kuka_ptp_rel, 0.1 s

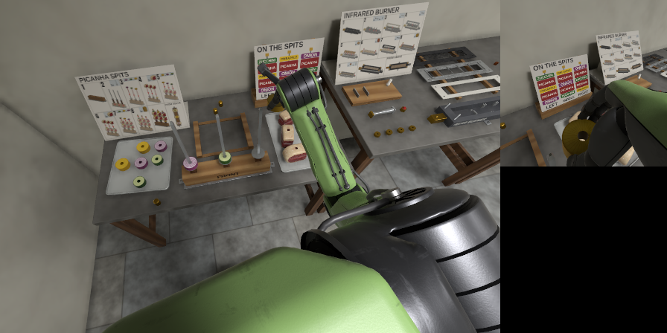R joints 15 23 124 -100 74, 534 -296 424, 42 22 -88, 46 -89 0, 49, tips 15 15 124, 24 77 126, 6 79 125, -10 43 56. Torso joints 875. Base. Camera 112 -26 893, 45 -20 -87, -40 -92 0

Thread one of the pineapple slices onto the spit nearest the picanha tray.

PTP_REL {A1 0.17, A2 -0.51, A3 -0.30, A4 0.30, A5 -0.64}
GRIP(33.9)
